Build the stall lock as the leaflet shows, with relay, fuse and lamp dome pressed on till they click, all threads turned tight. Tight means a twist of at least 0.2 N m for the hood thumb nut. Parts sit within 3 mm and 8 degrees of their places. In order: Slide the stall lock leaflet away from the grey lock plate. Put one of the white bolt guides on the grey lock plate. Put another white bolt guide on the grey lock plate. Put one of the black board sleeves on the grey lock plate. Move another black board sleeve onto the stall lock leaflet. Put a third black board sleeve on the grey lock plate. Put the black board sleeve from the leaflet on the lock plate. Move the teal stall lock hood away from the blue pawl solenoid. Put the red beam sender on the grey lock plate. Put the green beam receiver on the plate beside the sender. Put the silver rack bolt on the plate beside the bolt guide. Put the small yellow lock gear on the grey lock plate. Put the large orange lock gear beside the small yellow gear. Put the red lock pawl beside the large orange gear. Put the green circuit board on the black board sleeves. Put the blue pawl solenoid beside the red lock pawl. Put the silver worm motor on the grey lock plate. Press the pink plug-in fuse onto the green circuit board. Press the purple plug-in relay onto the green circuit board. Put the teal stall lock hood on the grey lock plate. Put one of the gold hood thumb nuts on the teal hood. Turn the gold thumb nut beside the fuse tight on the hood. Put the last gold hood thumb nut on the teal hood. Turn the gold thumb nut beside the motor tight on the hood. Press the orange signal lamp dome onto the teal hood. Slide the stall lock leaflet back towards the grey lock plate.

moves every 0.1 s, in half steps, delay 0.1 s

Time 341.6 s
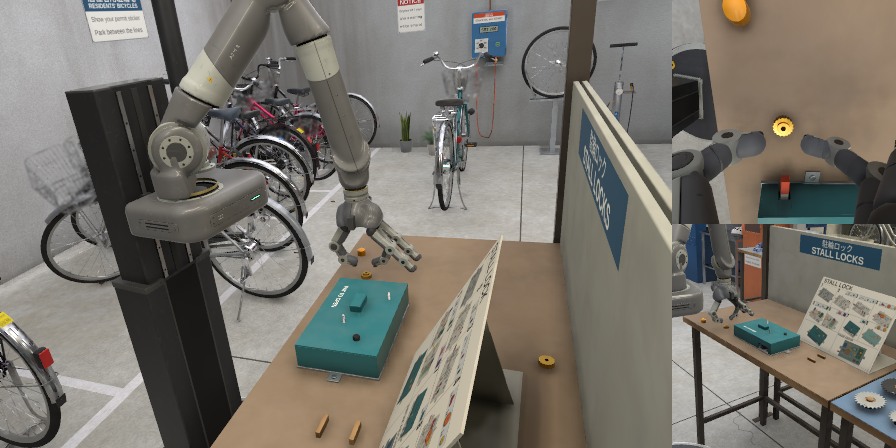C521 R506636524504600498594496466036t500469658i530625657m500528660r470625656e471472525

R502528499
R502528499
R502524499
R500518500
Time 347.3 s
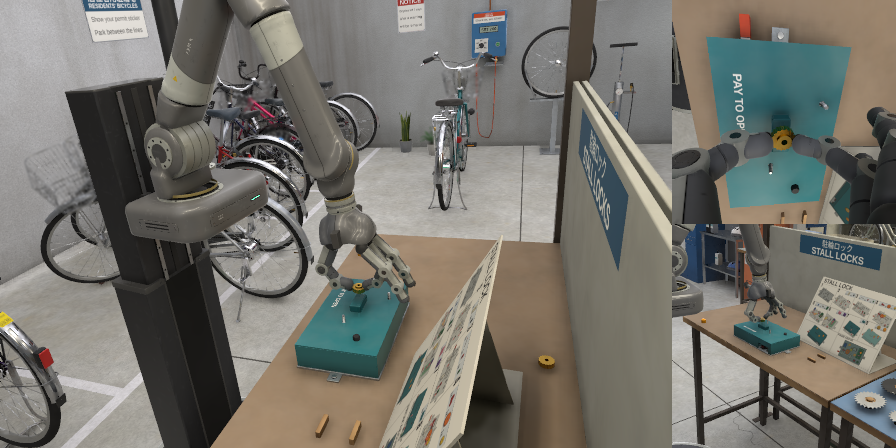C521 R501622471511599496593489466019t500477657i530600674m500519660r470600674e454464493

R499506498
R500502500
R500500500
hold
hold
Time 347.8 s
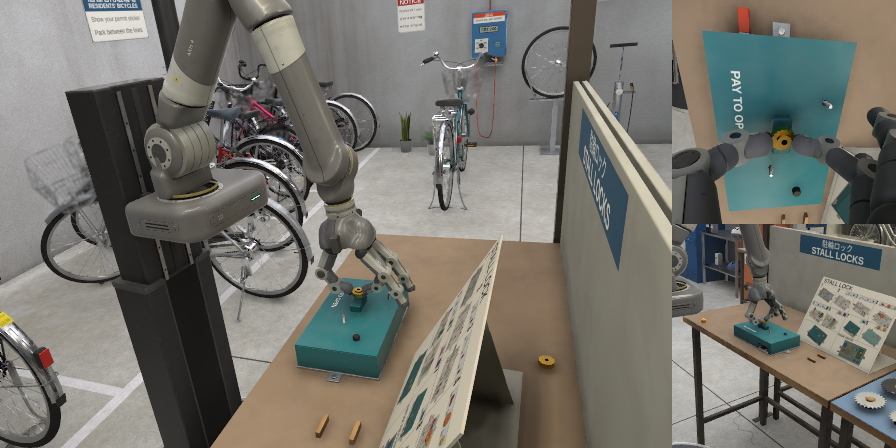C521 R500623471511599496593489466019t500477657i530600674m500519660r470600674e456465491

R500502500499500498500
R500504500498500497500
R498504501
R500504500
R500504500
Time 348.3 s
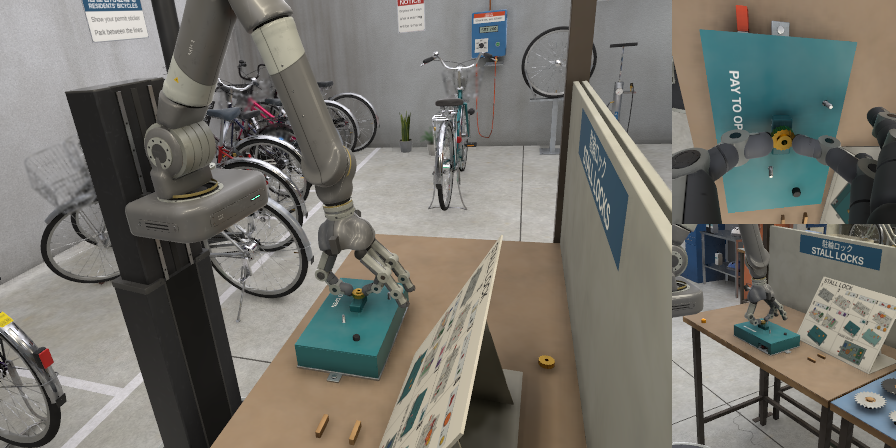C521 R500624471512599495593487466019t500477657i530600674m500519660r470600674e456465492

R500504500
R500502500
hold
hold
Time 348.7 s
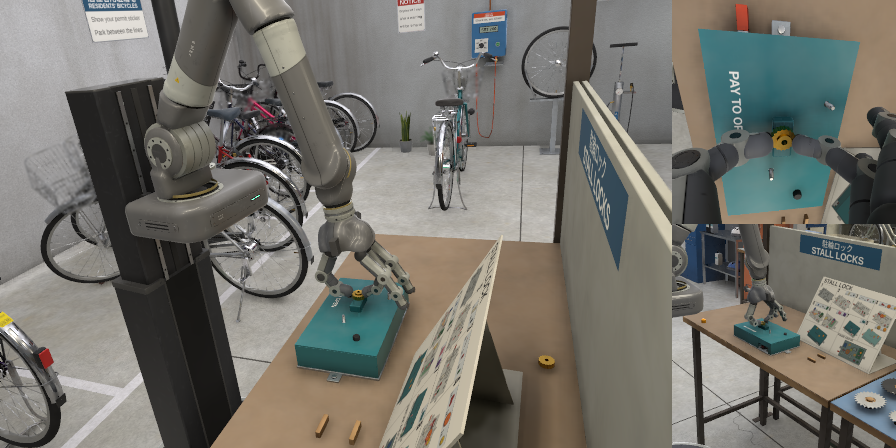C521 R500625471512599495593487466019t500477657i530600674m500519660r470600674e457465491

R500500500
hold
hold
Rt500501500m500497499
Rt500501500m500499500
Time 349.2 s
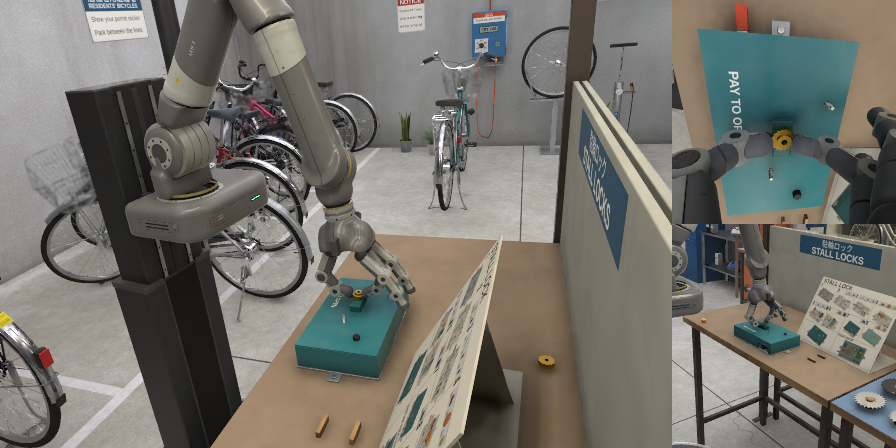C521 R500625471512599495593487466019t500477657i530600674m500519660r470600674e457465491

Rt500498500m500502500
R500502500t500497500m500503500
Rt500495500m500505500
Rt500493500i500509495m500509500r500509495
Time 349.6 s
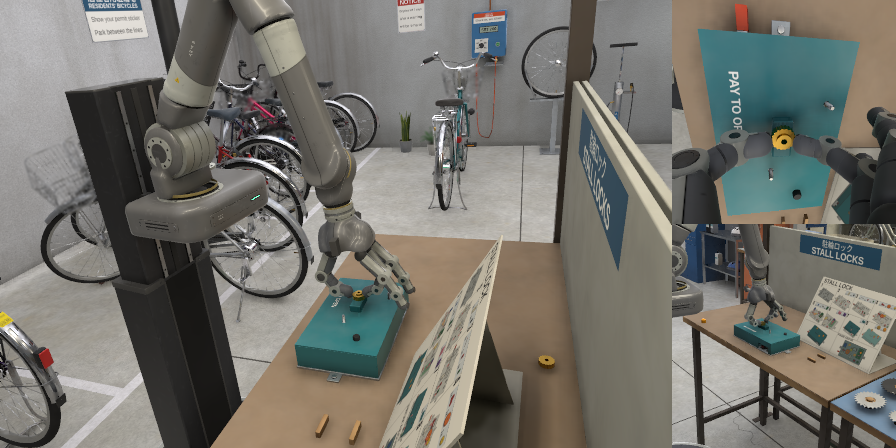C521 R500625471512599495593487466022t500475658i530600674m500520660r470600674e457466491

Ri500517490r500517490
Ri500519488r500519488
Ri500515489r500515489
Ri500509493r500509493
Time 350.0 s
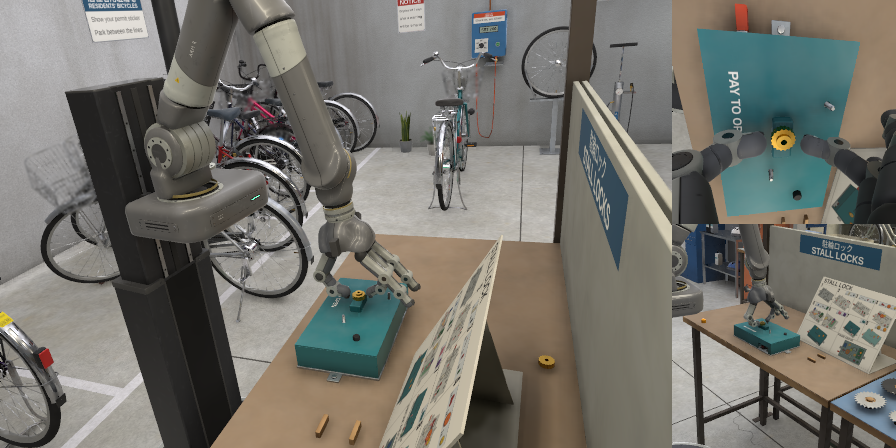C521 R500625471512599495593487466036t500469657i530614665m500528660r470614665e457466491

Ri500506495r500506495
hold
hold
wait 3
R500500500497500502500
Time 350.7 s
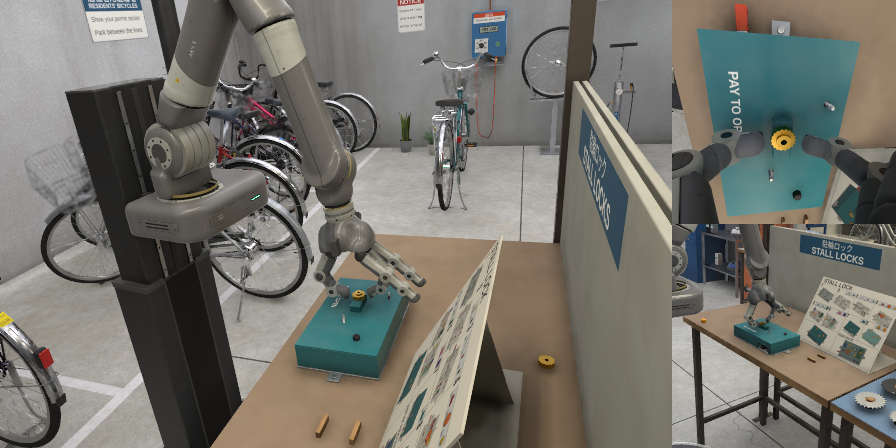C521 R500625471512599495593487466038t500468658i530624658m500529660r470624657e457466491

R500500500492502505500
R501502502485502507500
R501502502484502508500
R500500500482502509500
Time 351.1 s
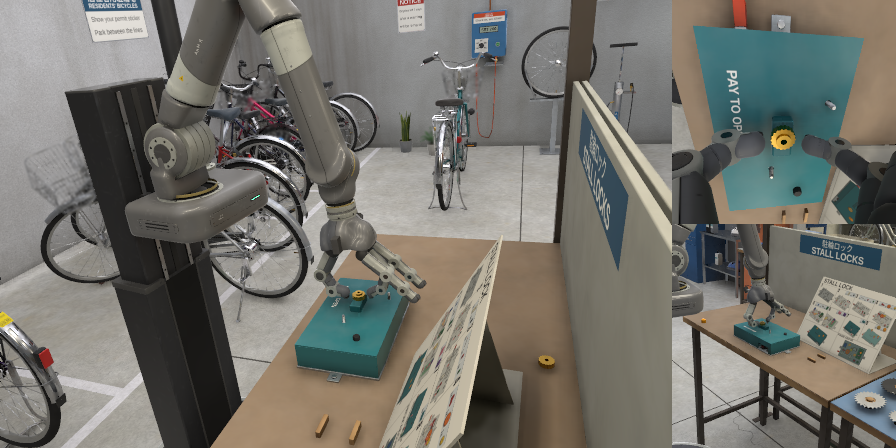C521 R500625471509599489593488466038t500468658i530624658m500529660r470624657e461466498

R500500500480502510500e531512578
R499502503479502511500
R500502500479502511500
R500502500474502512500e532530594
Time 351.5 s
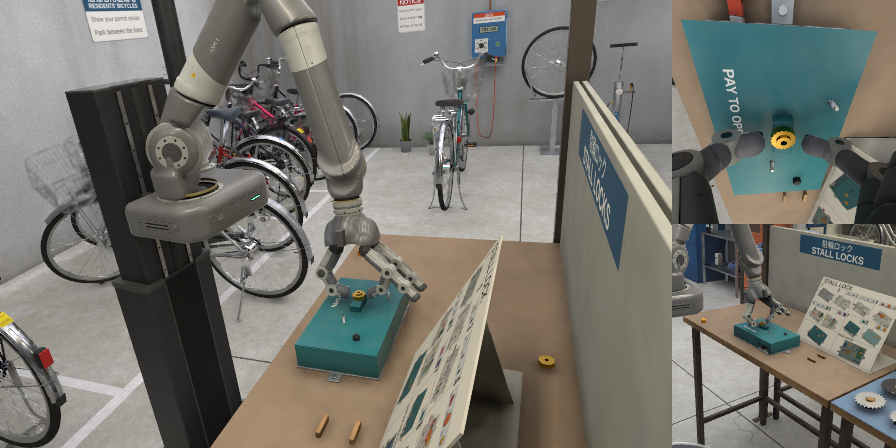C521 R500625471502597476593490466038t500468658i530624657m500529660r470624657e467469514

R500502500471502514500
R501502502468502516500
R501502502468502516500
R501502502468502516500
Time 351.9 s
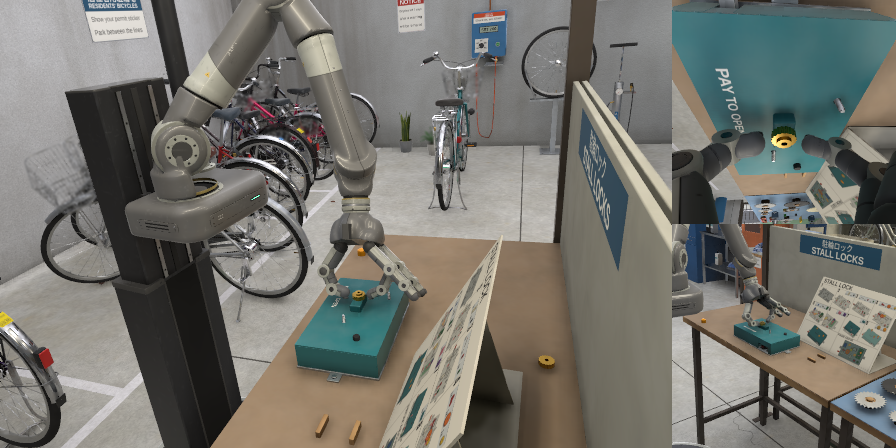C521 R500626470492590457594492466038t500468658i530624657m500529660r470624657e474477535

R500504500468502516500
R500504500468502516500
R500504500468502516500
R500504500469500515500
